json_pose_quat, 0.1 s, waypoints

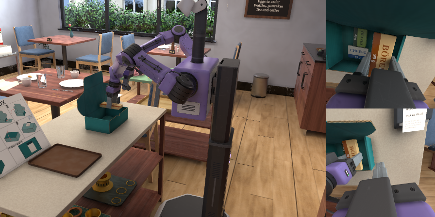R 533 -179 184, 21 8 -98, 4 -100 -7, 0. L 563 -56 108, 17 -1 -98, -3 -100 0, 54. Base. Camera -204 1408 722, 27 -89 -36, -95 -30 3
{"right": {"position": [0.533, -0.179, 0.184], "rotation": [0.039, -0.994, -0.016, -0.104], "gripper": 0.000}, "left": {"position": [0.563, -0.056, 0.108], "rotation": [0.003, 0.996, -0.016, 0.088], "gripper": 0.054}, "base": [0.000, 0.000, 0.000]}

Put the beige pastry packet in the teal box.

{"right": {"position": [0.534, -0.179, 0.184], "rotation": [0.038, -0.994, -0.017, -0.101], "gripper": 0.005}, "left": {"position": [0.568, -0.058, 0.037], "rotation": [0.004, 0.996, -0.016, 0.090], "gripper": 0.044}, "base": [0.000, 0.000, 0.001]}
